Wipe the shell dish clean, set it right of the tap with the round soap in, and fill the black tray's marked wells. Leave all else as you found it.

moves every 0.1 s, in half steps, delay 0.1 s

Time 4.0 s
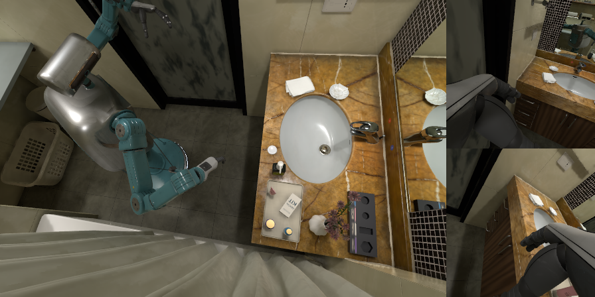C568 R457739311500600500569500572096t515488623i521606624m504606625e387733279 L402690464532567433415489449096t515512623i521394624m504394625e320710502

hold
R502522502499506506500t500505501i500495501m500495500 L496520499500498500500
R507556503498514514500 L489554495498494502500
R507584509497522523500i500495501m500495500 L485582494499492504500
R502598514496528525500t500505500i500496500m500495500 L483596494499490504500
R495602519494532525500t500503501i500499500m500499500 L481602493499488504500
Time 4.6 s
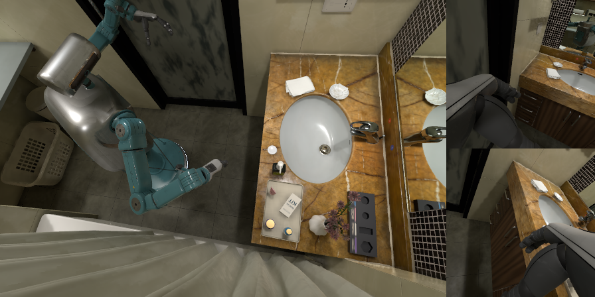C568 R457755312485599499578512561091t515494624i521599626m504600625e386735279 L400705463534568435418487444096t515512623i521394624m504394625e314720503

R488600526492536525500t500509502i500495501m500498500 L480604491499488506500
R481598533493540523500t500501500i500499500m500498500 L481604493497488507500
R473594538495544519500t500506500i500496500 L483604492497486507500
R468586545494548513500t500511501i500493501m500496501 L481602493499486506500
R467582551495552509500t500516501i500490501m500494500 L480604491499486508500
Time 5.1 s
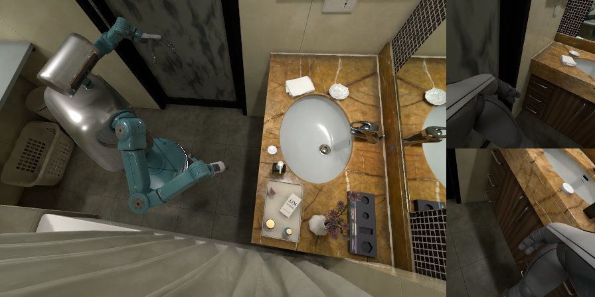C568 R451780322466594503591532527078t515503625i521594626m504597625e382740281 L395733461538569438427482434096t515512623i521394624m504394625e302736501

R475582554494554503500t500494499i500503499m500500499 L480604491497486507500
R488582558491552493500m500502500 L481604493497486507500
R513574563485546482500i500508499m500503500 L481602493499488506500e454542478
R540562565480540473500 L481602493499488506500e456538476
R548552570481536468500 L485592492499490504500
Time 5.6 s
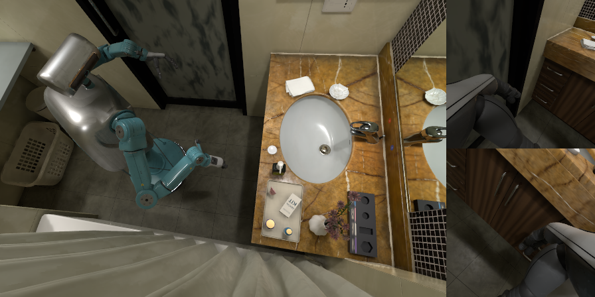C568 R452801338477597506596523482085t515497625i521597625m504597625e385752289 L390761459542570441436476427096t515512623i521394624m504394625e290749495

R544544579488536469500 L487578494500492502500
R531536588498536470500 L490550497500496502500
R520532596506534471500 L496522499
R510526600510530472500 L500504500
R502520601514528474500
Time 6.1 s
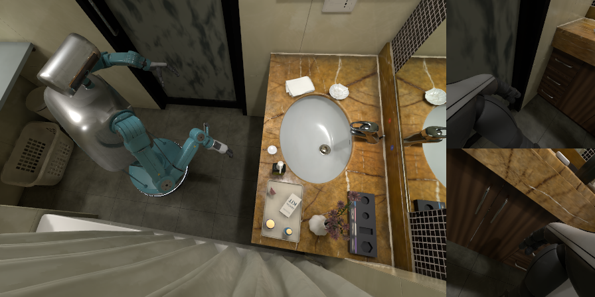C568 R461810361505600507588499452085t515497624i521597626m504597625e392770312 L388772458543570443439475425096t515512623i521394624m504394625e286754491

R496514602518522471500
R491508602520518471500e478534574
R486502601522514471500e477526566
R480500600524508472500e472522559
R472496599527504474500e475516548
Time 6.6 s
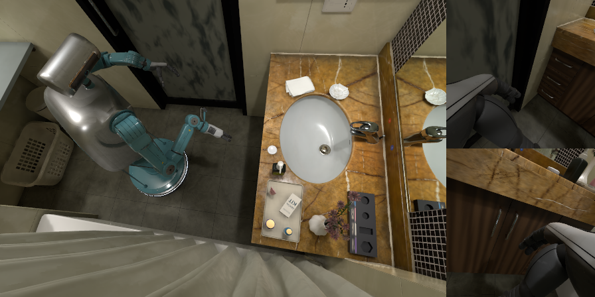C568 R459812389533592522577488437085t515497624i521597626m504597625e386779332 L388772458542570443439475425096t515512623i521394624m504394625e286754491

R465494596527500476500e491508534
R461494593527496478500e497504525
R454494589527492480500e505502520
R451494580526492484500e512500514
R455496565523492489500e514500510
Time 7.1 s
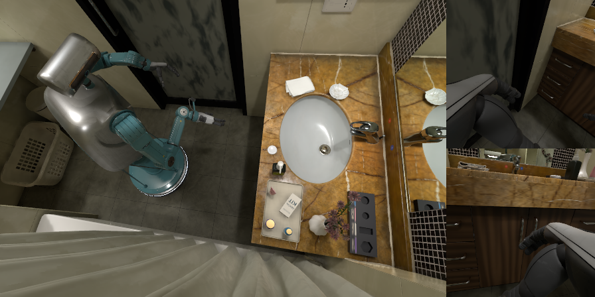C568 R449809414548576544577488437085t515497624i521597626m504597625e386781339 L388772458543570443439475425096t515512623i521394624m504394625e286754491

R470498543515492494500e507500507
R486500518508496497500e502500502
hold
hold
R500500500
R500494500 L500492500
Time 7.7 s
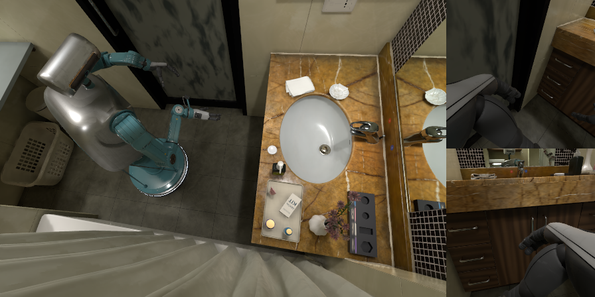C568 R445809420549571551578490438085t515497624i521597626m504597625e387781340 L388772458543570443439475425096t515512623i521394624m504394625e286754491

R500482500e498484498 L500482500e498496486
R500470500e498470498 L500470500e497488476
R500460498e498458498 L498462498e494476475
R500454500500500500500e498456498 L500456498e497468478
R500446500e496454501 L500448500e499464482
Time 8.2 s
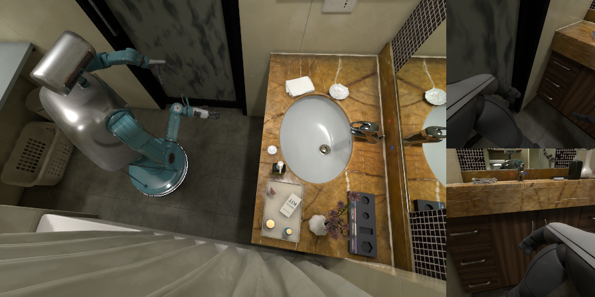C568 R445801420549570551578490439085t515497624i521597626m504597625e386773340 L388765458543570443439475425096t515512623i521394624m504394625e285749486

R500446500e496456501 L500444500502498500500e502462484
R500452500e496456501 L500452500e500462484
R500458500e498456500 L500458502e496462484
R500458500e498456498 L500458500e496460486
R500456500e498456498 L500456498e498460486
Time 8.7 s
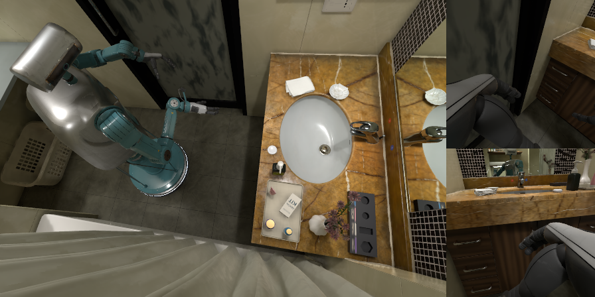C568 R445788420549570551578490439085t515497624i521597626m504597625e385761340 L388751459543570444440476424096t515512623i521394624m504394625e285738482

R500458500e498456498 L500458500e496460486
R500460500e498456498 L500460502e496460486
R500458500e498456500 L500458500e498460486
R500458500e498456500 L500460500e498460486
R500460500e498456500 L500458500e498460488
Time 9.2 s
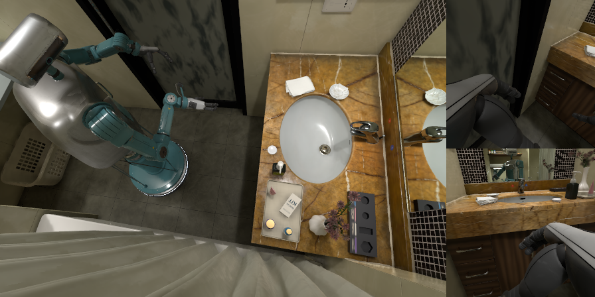C568 R445777420549570551578490439085t515497624i521597626m504597625e385749340 L388740458543570444440476424096t515512623i521394624m504394625e285728479

R500460500e500456498 L500458500e498460488
R500458500e504454497 L500460500e498460488
R500458500e508454497 L500458500e498460488
R500460500e506454497 L500460500e500462488
R500460500e508454497 L500460500e500462488
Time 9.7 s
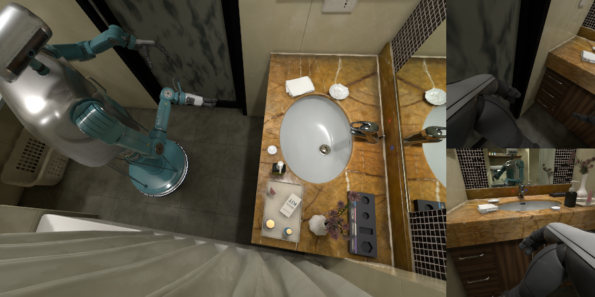C568 R445766420549570551578490439085t515497624i521597626m504597625e386737340 L388729458543570444440476424096t515512623i521394624m504394625e284717476

R500460500e510452497 L500460500e500462488
R500460500e508452499 L500460500498500500500e500464486
R500464500e502454500 L500464502e500466484
R500472500e498456500 L500472500e497468482
R500484500e496470501 L500482500e500480484
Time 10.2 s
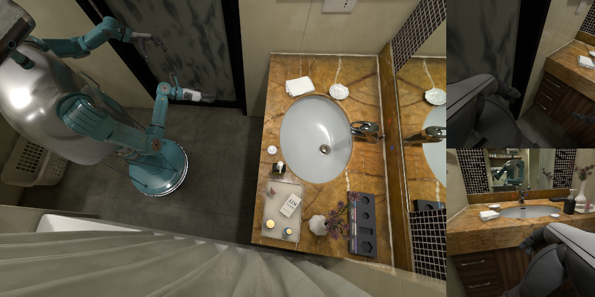C568 R445756420549570551578490438085t515497624i521597626m504597625e387725340 L388719459543570443440475424096t515512623i521394624m504394625e284708472

Le503496490
hold
R500498500
hold
hold
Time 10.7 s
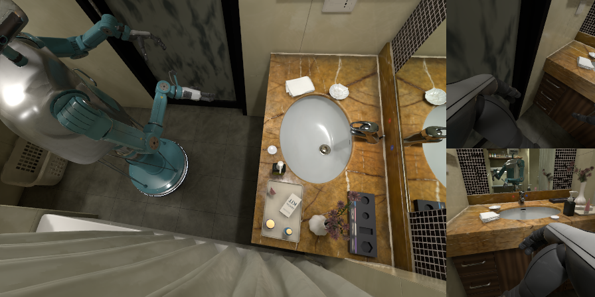C568 R445754420549570551578490439085t515497624i521597626m504597625e387723340 L388717459543570443440475424096t515512623i521394624m504394625e284707470

hold
B503497500
B507490501
B513483502
B518477503
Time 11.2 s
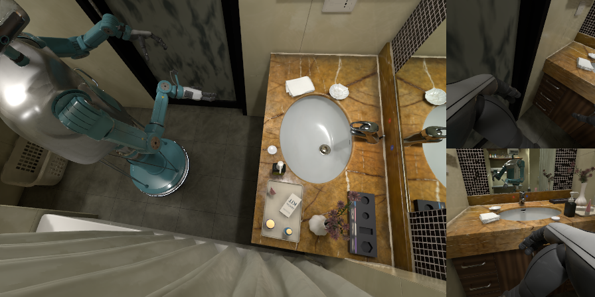C568 R449754420549570551578490439085t515497624i521597626m504597625e392723340 L392717458543570443440475424096t515512623i521394624m504394625e289707470

B522471504
B527465504
B531460504
B534456505
B537452506
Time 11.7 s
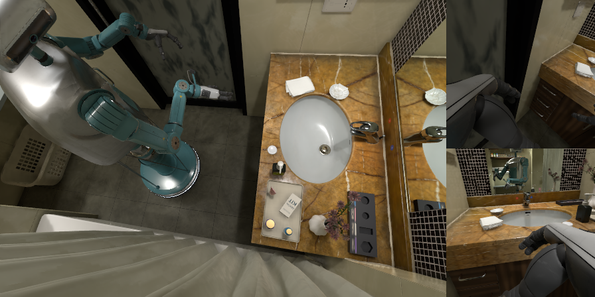C568 R474754419548570552579490440085t515497624i521597626m504597625e417723338 L416717457544570444441475423096t515512623i521394624m504394625e313707467

B539449506
L502500500 B540448506
B541446506
B542446506
B542446507
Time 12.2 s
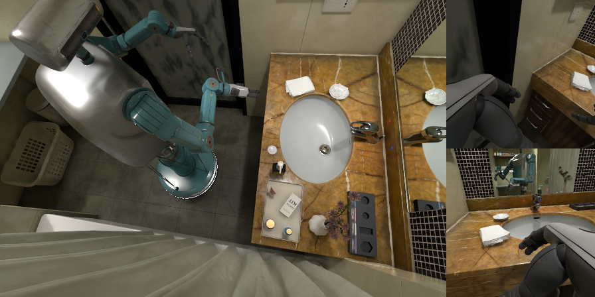C568 R509754419547570553581490442085t515497624i521597626m504597625e455723337 L451717455545570445443475422096t515512623i521394624m504394625e347707463

B541447507
B539449506
B537453505
B534456505
B530460505
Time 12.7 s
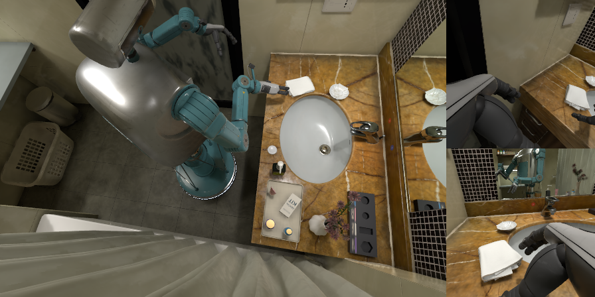C568 R543754420546571554582490444085t515497624i521597626m504597625e490723337 L484717455547570446445475420096t515512623i521394624m504394625e380707460

B526465504
B522471503
B518477503
B513484502
B508490501
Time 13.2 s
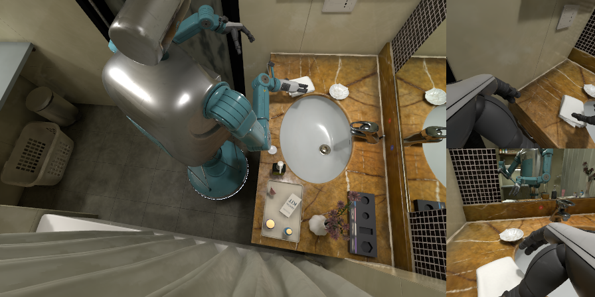C568 R561755421545571555583490445085t515497624i521597626m504597625e510723337 L502717455547570446446475420096t515512623i521394624m504394625e398707459

hold
hold
hold
hold
hold
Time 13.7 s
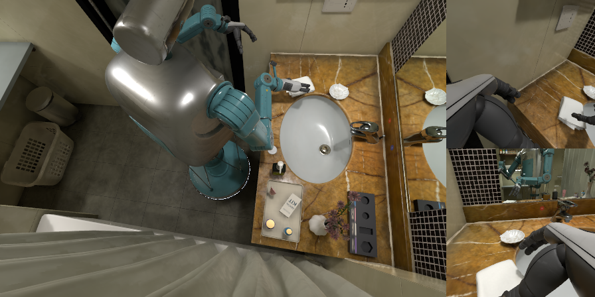C568 R562754421545570555583490445085t515497624i521597626m504597625e511723337 L502717455547570446446475420096t515512623i521394624m504394625e398707459

R512526510500490500500t500503500i500497500m500497500
R522550523500482500500t500505500i500496500m500495500
R524556527500484500500t500505500i500496500m500495500
R522550525500490502500t500505500i500496500m500495500
R515540520t500505500i500496500m500495500
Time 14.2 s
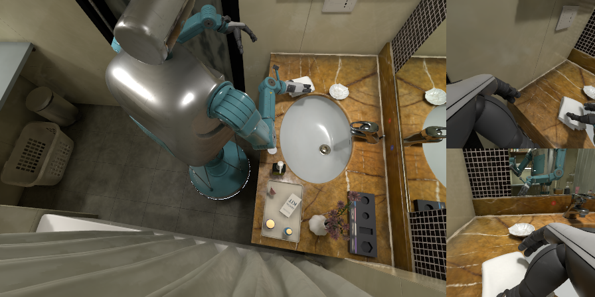C568 R567765426539571559588490454075t515502624i521592626m504591625e513722339 L503717455547570447446475420096t515512623i521394624m504394625e399707459

R512530514500498500500t500505500i500496500m500495500
R507516507t500505500i500496500m500495500
Rt499505500i500496500m500495500
R500504500i500496500m500495500
Rt499505500i500496500m500495500
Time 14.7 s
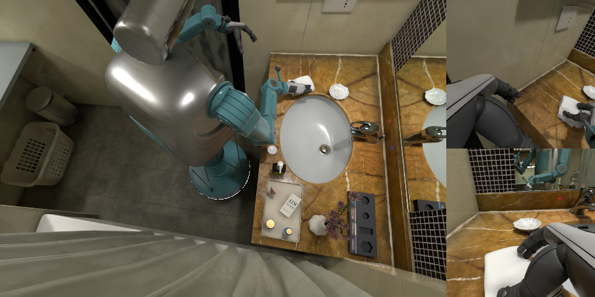C568 R568769428538570560588490454063t517508624i521586625m504585625e514722342 L502717455547570447446475420096t515512623i521394624m504394625e399707459

Ri500496500m500495500
Rt499505500i500495500m500495500
Rt498504500i500495500m499495500
Rt498504500i500495500m499495500
R498504500t498504500i500495500m499495500
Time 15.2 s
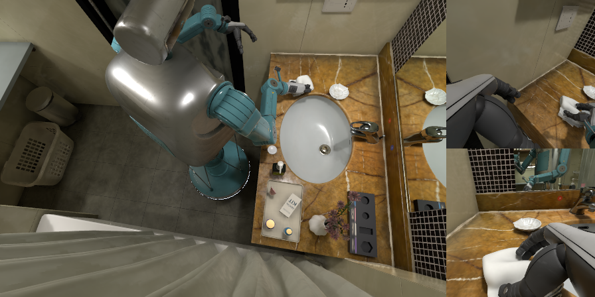C568 R568769428539570560588490454052t517513625i521579626m504580625e514722342 L502717455547570446446475420096t515512623i521394624m504394625e399707459

Rt499504500i500495500m500495500
Rt499504500i500495500m500495500
Rt499504500i500495500m500495500
Rt499504500i500494500m500495500
Rt498505500i500494500m500494500
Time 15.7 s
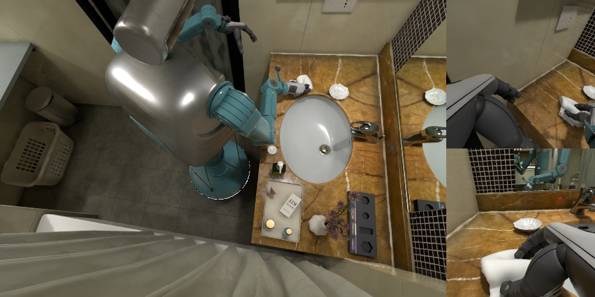C568 R568769428539570560588490454041t517517625i521571626m505575626e514722342 L502717455547570447446475420096t515512623i521394624m504394625e399707459

Rt498505500i500494500
Rt499505500i500494500m499494500
Rt499506500i500494500m499494500
Rt499506500i500494500m499494500
Rt499506499i500494499m500494499
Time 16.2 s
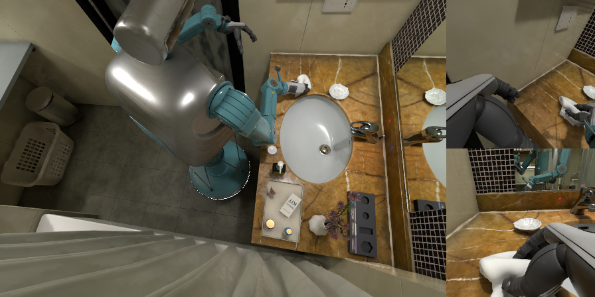C568 R568768428539570560588490454028t516523625i521562626m504569626e514722342 L502717455547570447446475420096t515512623i521394624m504394625e399707459

Rt499507499i500494499m500493499
Rt499507499i500494499
Ri500495500m500494500
Rt499501500i500495500m500499500
Ri500494500
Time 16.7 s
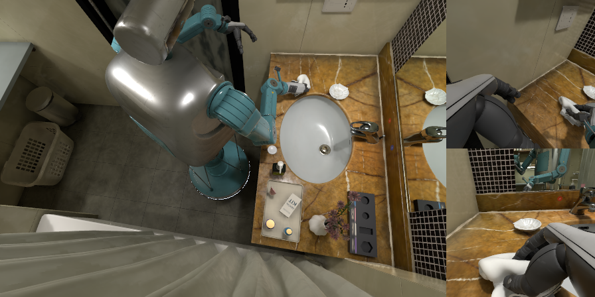C568 R568768428539570560588490454021t516525625i521557626m505564626e514722342 L502717455547570447446475420096t515512623i521394624m504394625e399707459

Ri500493499
Ri500492498
Rt499503499i500492498
Rt499512498m499497499
Rt501525493i498486494m500493497
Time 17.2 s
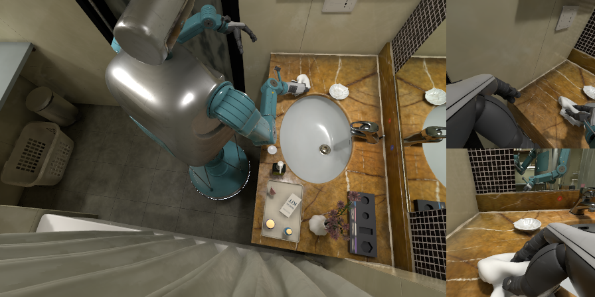C568 R568769428539570560588490454020t516523625i522552626m505564625e514722342 L502717455547570447446475420096t515512623i521394624m504394625e399707459

Rt502536487i497479489m500489496
Rt503537485i497477488m500489496
hold
hold
R500492498t503535485i497476488m500492497
R504478497t503536485i497475488
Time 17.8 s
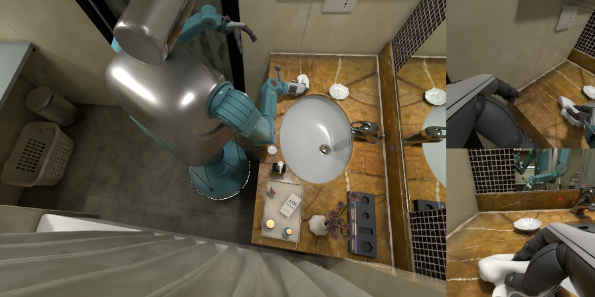C568 R568768428539570560588490454012t516529624i522552626m504559624e514722342 L502717455547570447446475420096t515512623i521394624m504394625e399707459

R518460495498500498500m500492497e521494489
R535446493t503537485i497474487m501492497
R561452487497500496500m501491497
R584468480497500494500
R596480476497498496500t503538484i497473486m500491496
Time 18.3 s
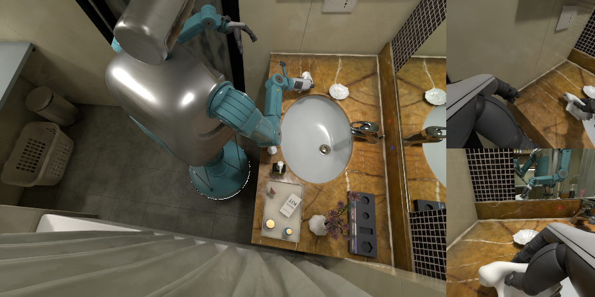C568 R578758426540571558588488454011t516529625i521552626m505557624e521719339 L503717455547570446446475420096t515512623i521394624m504394625e399707459

R599482472498498498500m500491496e552474484
R598482468500496500500
R596482468503494504500
R592500467503492506500
R587522469503492506500
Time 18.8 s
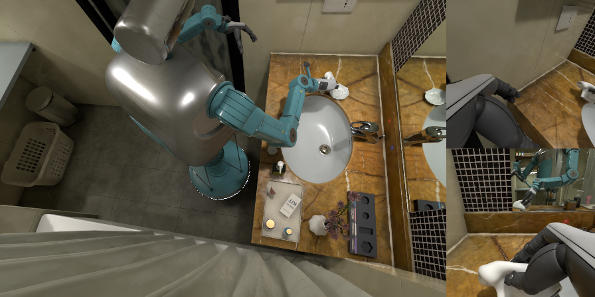C568 R604754418538571560590488457011t517529625i521552626m504557624e534712335 L503717455547570447446475420096t515512623i521394624m504394625e399707459

R559542477
R529552488500496502500
R508540497
Rm501491496
R498504500
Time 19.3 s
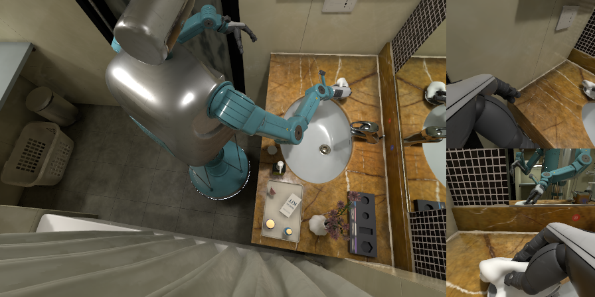C568 R615763414534571561591491461011t517529625i521552626m504557624e535711338 L502717455547570447446475420096t515512623i521394624m504394625e399707459

hold
R498502500500500500500
hold
R502508500
R504522501
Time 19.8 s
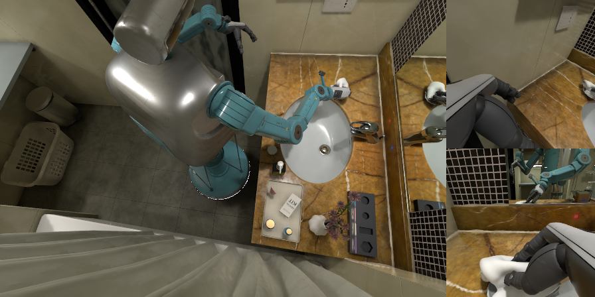C568 R614764414534571561591490460011t517529625i521552626m505557624e535711338 L503717455547570446446475420096t515512623i521394624m504394625e399707459

R503530508
R497522519
R485512520
R471508508
R468506488
